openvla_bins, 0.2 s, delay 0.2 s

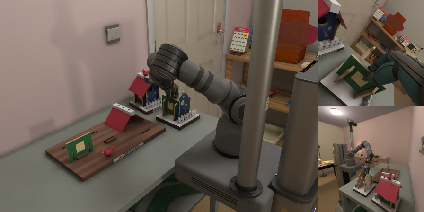R 58 -27 1336, 1 82 57, 65 -44 62, 0, tips 14 34 104, 18 45 106, 6 45 104. Base. Camera 688, -3 -89 -45

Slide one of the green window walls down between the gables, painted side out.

128 128 128 128 128 128 0 128 128 128 128 128 128 128 128 128 128 128 128
